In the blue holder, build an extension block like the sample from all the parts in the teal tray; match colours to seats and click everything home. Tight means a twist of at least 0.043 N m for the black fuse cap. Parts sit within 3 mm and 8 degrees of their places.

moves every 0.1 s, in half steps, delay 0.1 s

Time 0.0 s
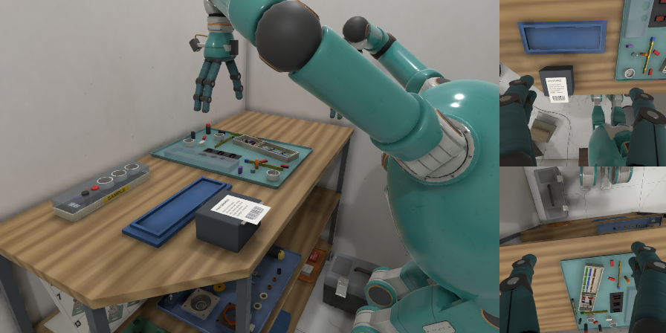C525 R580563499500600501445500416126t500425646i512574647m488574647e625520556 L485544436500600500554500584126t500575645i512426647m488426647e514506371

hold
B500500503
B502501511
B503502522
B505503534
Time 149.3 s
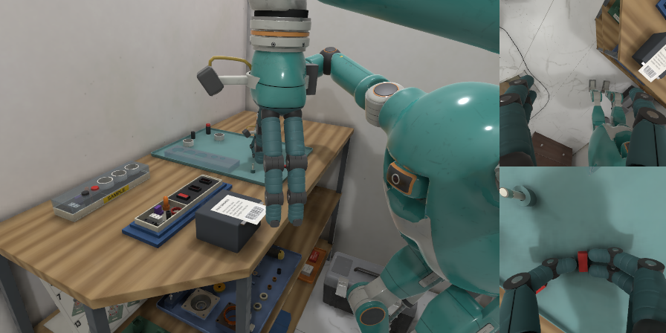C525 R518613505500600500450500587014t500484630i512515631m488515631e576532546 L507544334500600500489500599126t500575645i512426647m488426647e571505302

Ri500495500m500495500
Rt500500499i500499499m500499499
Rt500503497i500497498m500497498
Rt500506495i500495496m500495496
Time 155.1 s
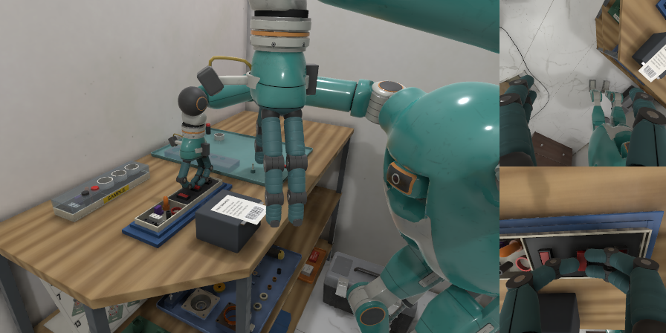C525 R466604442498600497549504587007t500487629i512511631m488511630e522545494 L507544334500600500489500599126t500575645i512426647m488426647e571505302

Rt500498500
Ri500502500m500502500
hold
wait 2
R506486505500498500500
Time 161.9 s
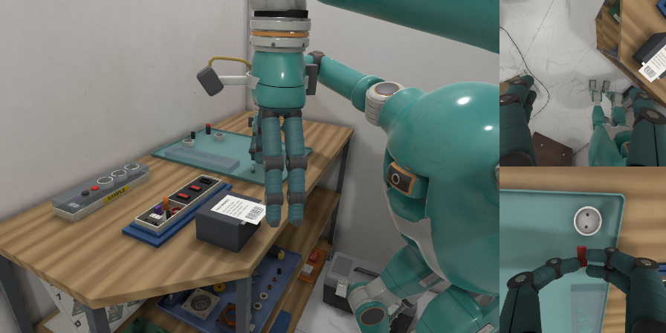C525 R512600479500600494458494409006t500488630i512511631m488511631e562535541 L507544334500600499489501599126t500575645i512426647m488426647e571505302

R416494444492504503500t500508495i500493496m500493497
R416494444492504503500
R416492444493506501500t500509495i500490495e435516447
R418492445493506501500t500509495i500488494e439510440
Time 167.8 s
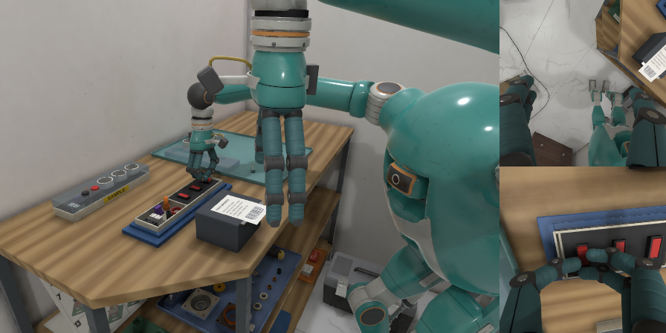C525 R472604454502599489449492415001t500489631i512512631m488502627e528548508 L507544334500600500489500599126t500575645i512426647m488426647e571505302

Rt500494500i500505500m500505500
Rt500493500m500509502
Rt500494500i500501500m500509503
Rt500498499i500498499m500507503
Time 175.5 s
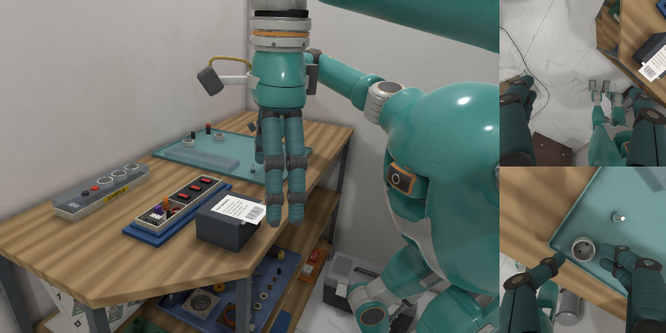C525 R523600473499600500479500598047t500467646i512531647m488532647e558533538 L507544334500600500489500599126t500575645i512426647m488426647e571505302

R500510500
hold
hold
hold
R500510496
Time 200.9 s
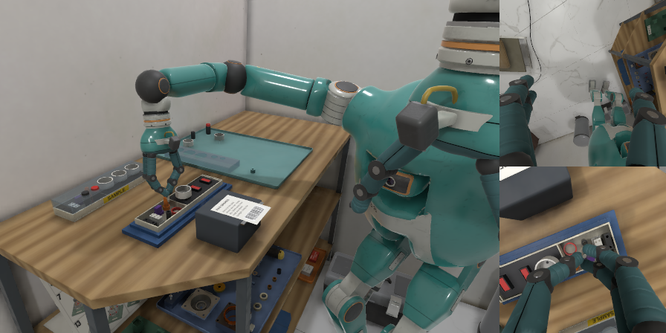C525 R453593415508598481426493433000t500493645i512508647m488504646e490540487 L540544306500600500449500586126t500575645i512426647m488426647e612506303

R500506500
hold
Ri500493497
hold
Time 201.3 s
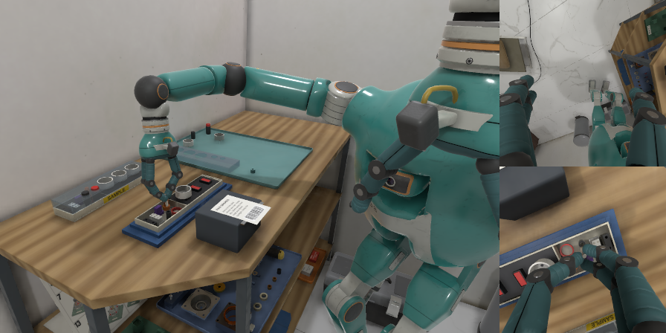C525 R453594415508598481426493433000t500493645i512508647m488504646e490540487 L540544306500600500449500586126t500575645i512426647m488426647e612506303

R504504497496500500500
R507508495491500500500
R504510497
R500510500
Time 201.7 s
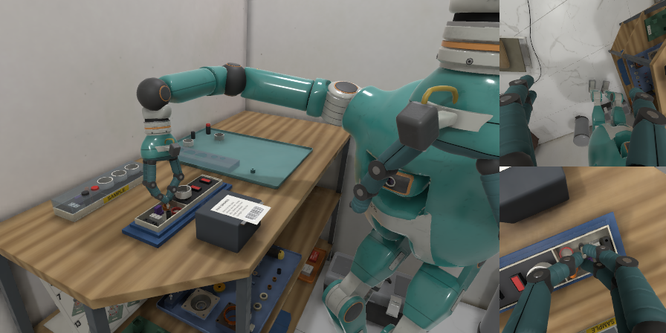C525 R454595414508597477426490433000t500493645i512508647m488504646e490541489 L540544306500600500449500586126t500575645i512426647m488426647e612506303

R500510500
R501508498
R500506500
R499504502
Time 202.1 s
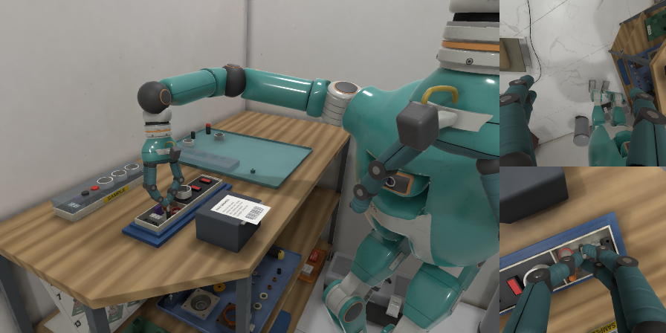C525 R454597414508597477426490433000t500493645i512508647m488504646e490542489 L540544306500600500449500586126t500575645i512426647m488426647e612506303

R498502504
R499502502
R501502498506500505500
R504502493512500511500e498488490
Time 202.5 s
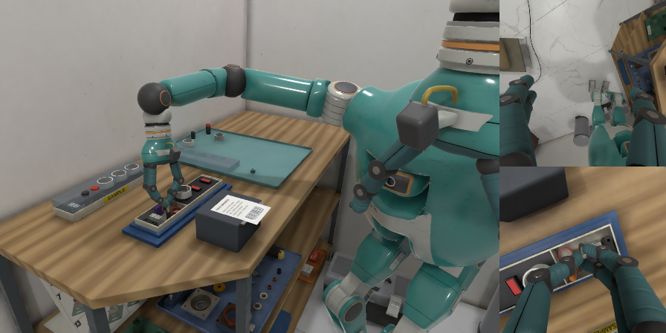C525 R453598414508597478426490433000t500493645i512508647m488504646e490542489 L540544306500600500449500586126t500575645i512426647m488426647e612506303

R506502492513500514500e499486484
R505502494513500514500e497488483
R504502497509500509500
hold
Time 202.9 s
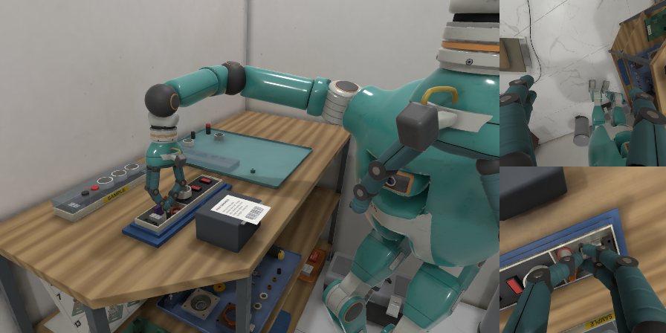C525 R454598413498599487427490432000t500493645i512508647m488504646e490540487 L540544306500600500449500586126t500575645i512426647m488426647e612505303

hold
hold
R500502500
R500506500
R500508500
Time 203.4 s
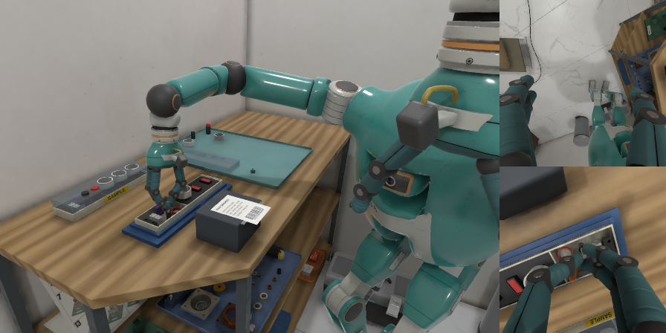C525 R454598413498599488427490432000t500493645i512508647m488504646e490539487 L540544306500600500449500586126t500575645i512426647m488426647e612505303

R500508500
R500508500
R500508500
R500508500
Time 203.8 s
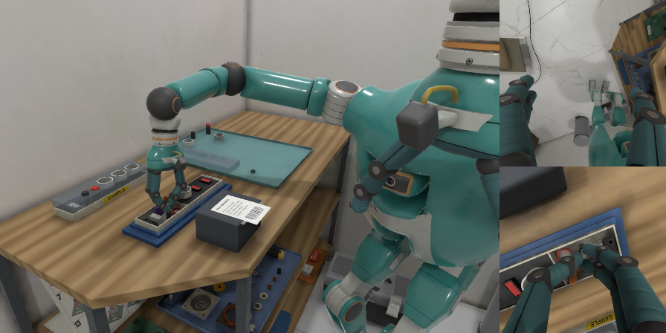C525 R454600413498599488427490432000t500493645i512508647m488504646e489540487 L540544306500600500449500586126t500575645i512426647m488426647e612505303

R500508500
hold
R500502500
hold
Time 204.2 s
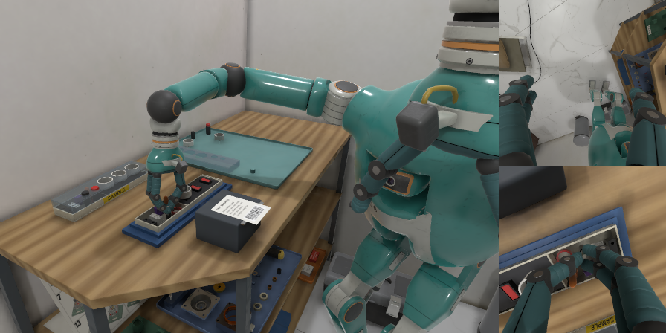C525 R454601413498599487427490432000t500493645i512508647m488504646e489541487 L540544306500600500449500586126t500575645i512426647m488426647e612505303

hold
Rt500502500i500496499m500499500
Rt500500501i500499500m500499500
Rt500499500i500502500m500502500
Rt500497500i500503500m500503500
Rt500496499i500504499m500505500
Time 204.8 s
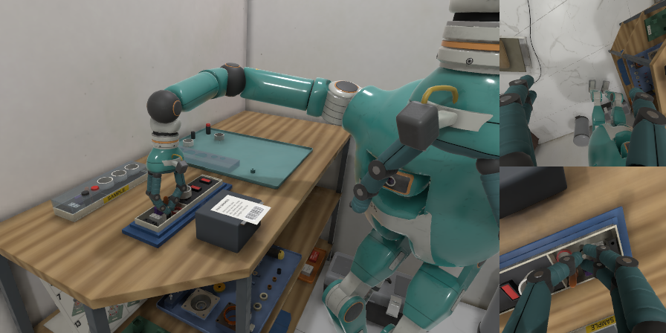C525 R454601413498599488427490432000t500492646i512509648m488504646e489541487 L540544306500600500449500586126t500575645i512426647m488426647e612505303

Rt500491499i500508499m500509500
Ri500506500m500509501
Ri500504500
Rm500505501
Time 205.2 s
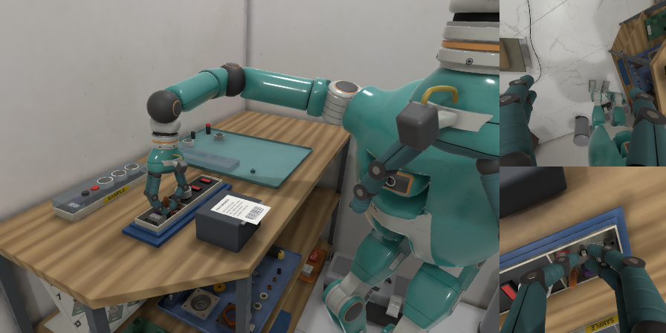C525 R454601413498599488427490432011t500485645i512515647m488511646e489541487 L540544306500600500449500586126t500575645i512426647m488426647e612505303

hold
hold
Rt500500501
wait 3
R500480500
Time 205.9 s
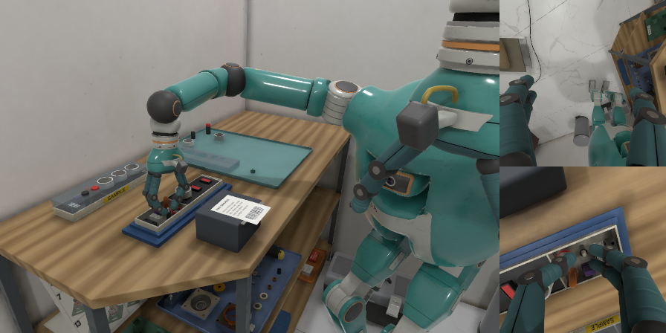C525 R454601413498599488427490432016t500483646i512516647m488516647e489541487 L540544306500600500449500586126t500575645i512426647m488426647e612505303

R500460504t500497500i500503500m500504500
R498452526t500488500i500512500m500512500
R496458552501500498500t500485500i500515500m500515500
R495474580
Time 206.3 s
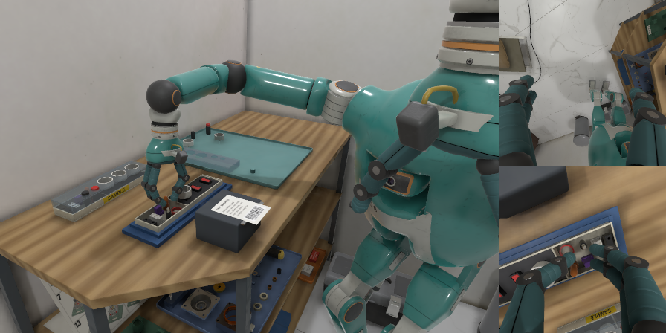C525 R454595415498599487427490432023t500479646i512519647m488519647e490538488 L540544306500600500449500586126t500575645i512426647m488426647e612505303

R495490598503500499500
R495498607504500500500
R494500609e537484568
R494500609503500499500
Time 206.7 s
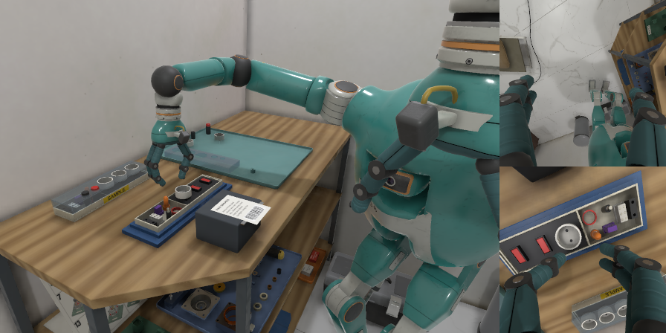C525 R453591435498599489427491432046t500468646i512531647m488531647e496536503 L540544306500600500449500586126t500575645i512426647m488426647e612505303

R492500608504500500500
R493504606505500498500
R495504607
R495506607504500500500
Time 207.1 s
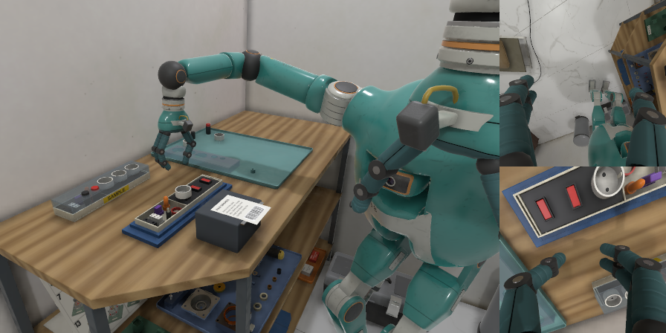C525 R452592459499600491427493432047t500467646i512531647m488531647e505534516 L540544306500600500449500586126t500575645i512426647m488426647e612505303

R495506607504500500500
R493506606504500500500
R492506608504500500500
R494508609505500498500
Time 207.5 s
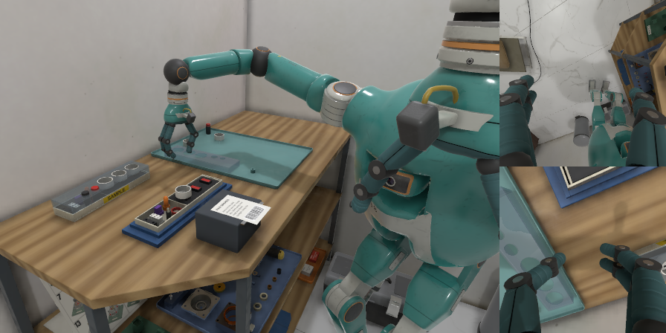C525 R450593482499600494427495432047t500467646i512531647m488531647e514532525 L540544306500600500449500586126t500575645i512426647m488426647e612505303

R495508607
R495506607504500500500
R495506607504500500500
R493506606504500500500
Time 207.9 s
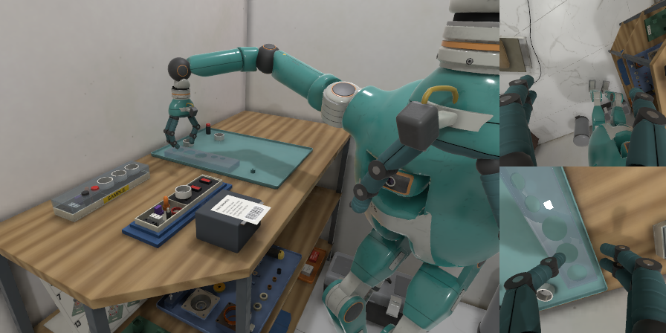C525 R449595505499600496427497432047t500467646i512531647m488531647e520530530 L540544306500600500449500586126t500575645i512426647m488426647e612505303

R493506606504500500500
R494506600504500500500
R495508594
R496512579503500499500
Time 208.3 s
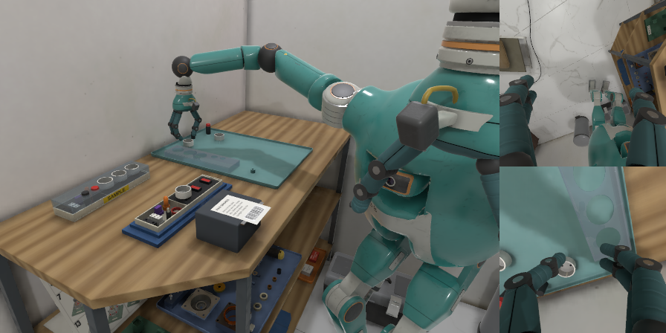C525 R448596528500600499427499432047t500467646i512531647m488531647e522530531 L540544306500600500449500586126t500575645i512426647m488426647e612505303

R497516563
R498524539
R500528518
R500518504
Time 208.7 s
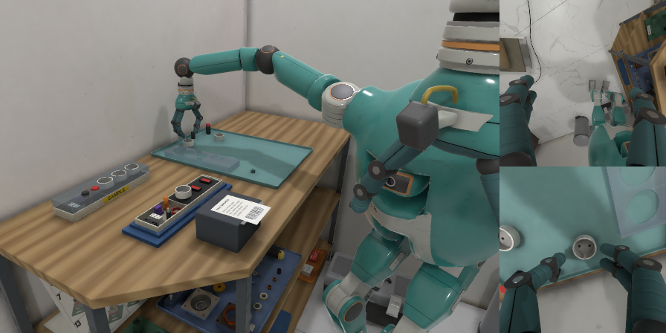C525 R447599542500600499427500432047t500467646i512531647m488531647e520531530 L540544306500600500449500586126t500575645i512426647m488426647e612505303

R500506500
hold
hold
R500510496
R500520491
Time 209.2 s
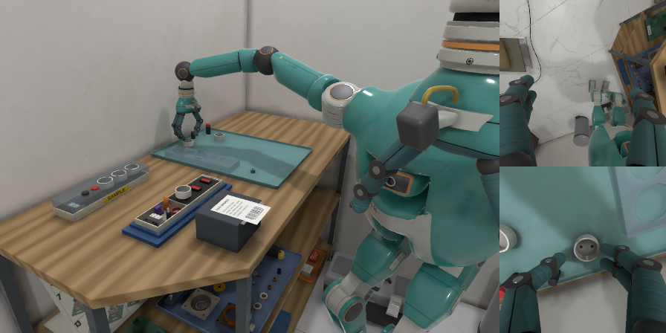C525 R447602542500600500427500432047t500467646i512531647m488531647e519532530 L540544306500600500449500586126t500575645i512426647m488426647e612505303

R499526493
R499524497
R500520500
R500514500
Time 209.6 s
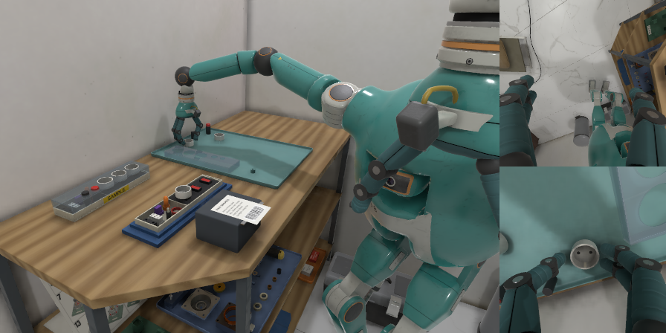C525 R447607541500600500427500432047t500467646i512531647m488531647e519532530 L540544306500600500449500586126t500575645i512426647m488426647e612505303

hold
hold
Rt500505500i500495500m500495500
R500500500t500506500m500494500
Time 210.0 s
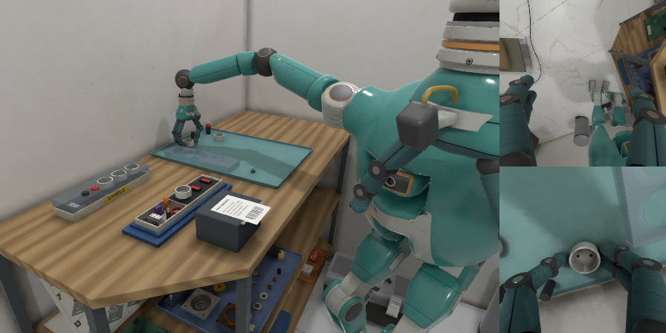C525 R447608541500600500427500432047t500467646i512531647m488531647e518533530 L540544306500600500449500586126t500575645i512426647m488426647e612505303

Rt500506500i500495500
Rt500506500i500495500m500494500
Rt500502500i500499500m500499500
Rt500506498i500496499m500495499
Rt500511496i500493498m500492497
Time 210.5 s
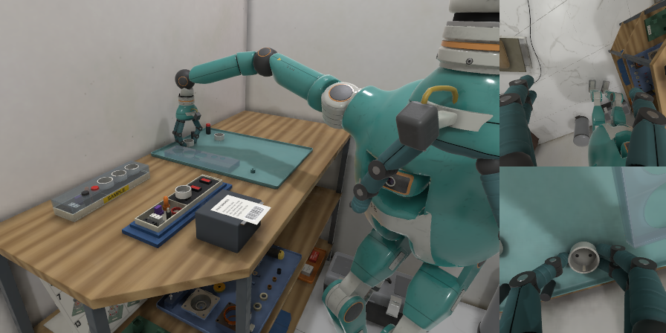C525 R447608541500600500427500432036t500473646i512526647m488526647e518533530 L540544306500600500449500586126t500575645i512426647m488426647e612505303

Rt500514495i500490497m500489497
Rm500489497
Rt500513496i500489497m500488497
hold
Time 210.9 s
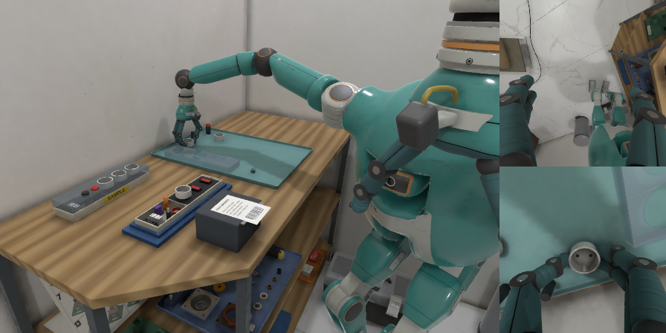C525 R447608541500600500427500432033t500475645i512526646m488526647e518533530 L540544306500600500449500586126t500575645i512426647m488426647e612505303

hold
R500484500
R500468496500498500500
R505458478500494500500
R509458451500488500500
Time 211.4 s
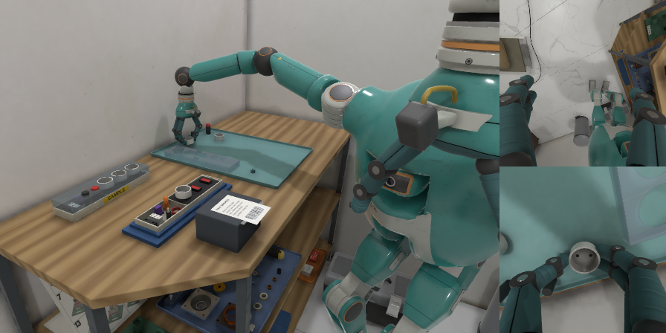C525 R447605541500600500427500431033t500475645i512525646m488525647e519532530 L540544306500600500449500586126t500575645i512426647m488426647e612505303

R513464426500472500500
R518474408500454500500
R520484400498444499500
R520490396498438499500
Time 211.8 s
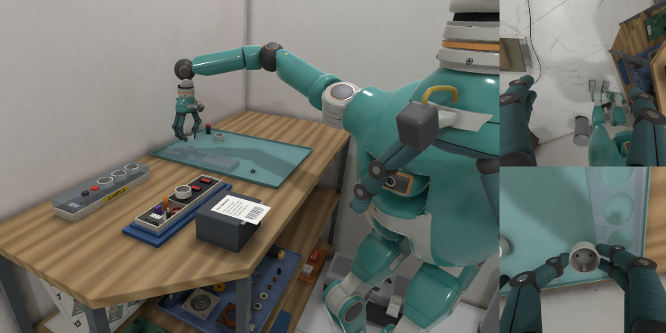C525 R450598526499600500443500418033t500475645i512525646m488525647e523529532 L540544306500600500449500586126t500575645i512426647m488426647e612505303

R520492396498436499500
R522490396500436500500
R522490396500436500500
R520492396499436497500
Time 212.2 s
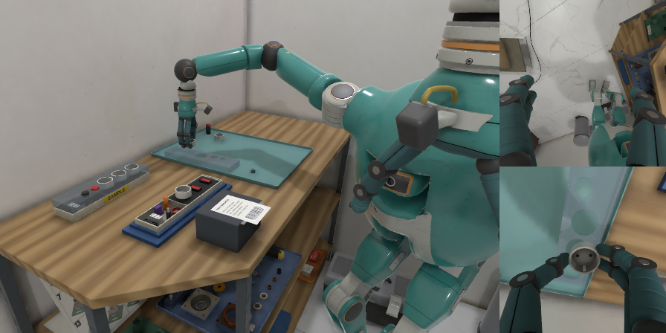C525 R454595504499600500487500401033t500475645i512525646m488525647e523528532 L540544306500600500449500586126t500575645i512426647m488426647e612505303

R520492396499434497500
R519492397498434499500
R522490396498436499500
R522490396498438499500
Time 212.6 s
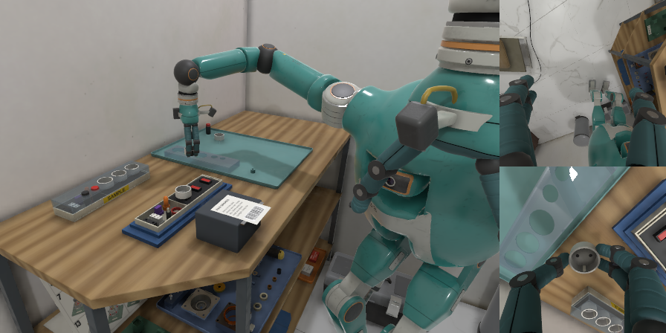C525 R458593482500600500535500406033t500475645i512525646m488525647e517530528 L540544306500600500449501586126t500575645i512426647m488426647e612505303

R520492396500436500500
R521492398500438500500e454512454
R520494404498446499500e458506451
R518496413498458499500
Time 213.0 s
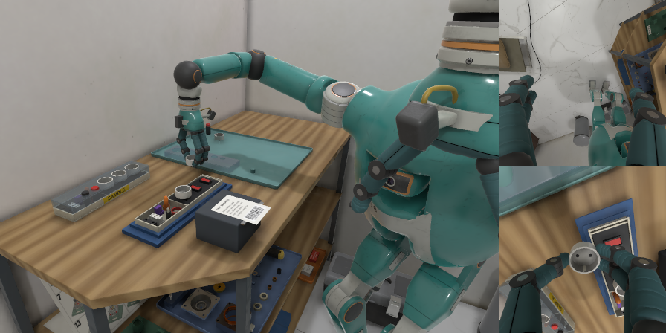C525 R463592459500600500574500433033t500475645i512525646m488525647e507534519 L540544306500600500449501586126t500575645i512426647m488426647e612505303

R515508427500474500500
R511516443500486500500
R507526470
R503530490
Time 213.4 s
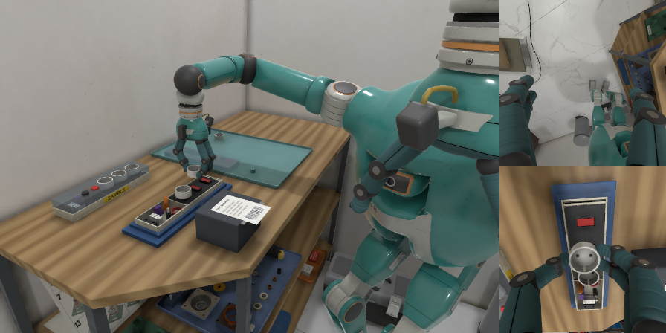C525 R466593443500600500587500451033t500475645i512525646m488525647e500536510 L540544306500600500449500586126t500575645i512426647m488426647e612505303

R500520500
hold
hold
hold
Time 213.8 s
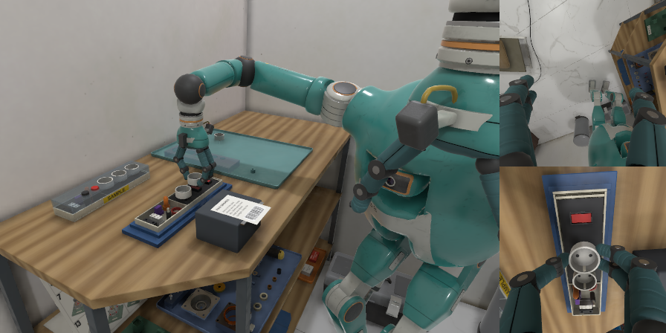C525 R467597442500600500588500452033t500475645i512525646m488525647e499538509 L540544306500600500449500586126t500575645i512426647m488426647e612505303

R499504502500496500500
R497508501500494500500
R498510499
R500512500
R500510500
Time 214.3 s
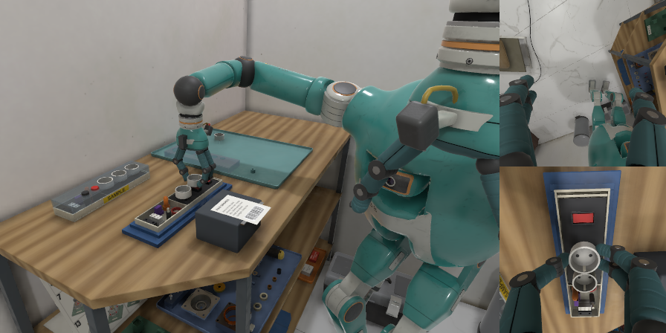C525 R466598442500600500589500454033t500475645i512525646m488525647e499538509 L540544306500600500449500586126t500575645i512426647m488426647e612505303

R500506500
R500506500
R500506500
R500504500
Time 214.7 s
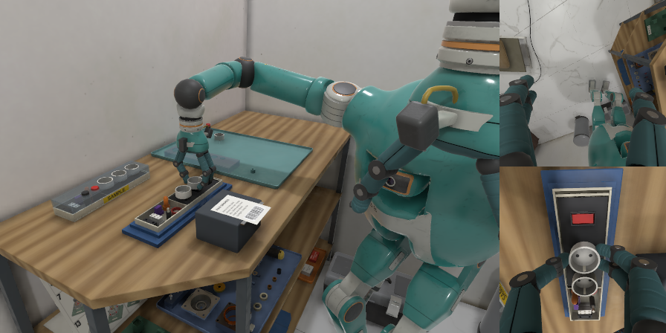C525 R466600442500600500589500454033t500475645i512525646m488525647e499539509 L540544306500600500449500586126t500575645i512426647m488426647e612505303

hold
hold
Rt500509498i500492498m500491498
Rt500503499i500497499m500497499
Rt500499500i500501500m500501500
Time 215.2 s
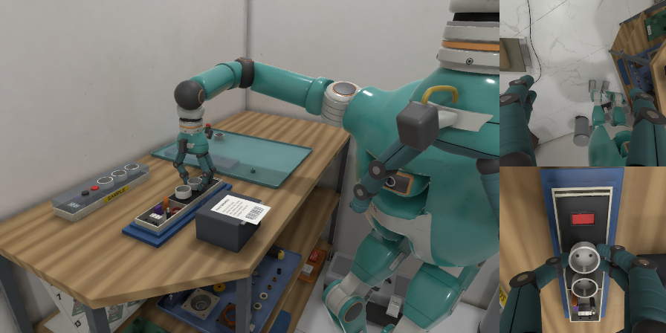C525 R466600442500600500589500454033t500475645i512525646m488525647e499539509 L540544306500600500449500586126t500575645i512426647m488426647e612505303

Rt500498500i500502500m500502500
Rt500497500i500504500m500503500
Rt500496500i500505500m500504500
Rt500495500i500505500m500505500
Ri500502500m500503500
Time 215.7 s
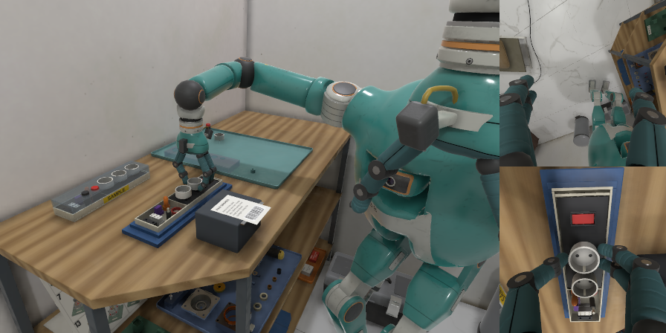C525 R466600442500600500589500454040t500471646i512529646m488529647e499539509 L540544306500600500449500586126t500575645i512426647m488426647e612505303

Ri500501500
hold
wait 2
R500480500
R500462504
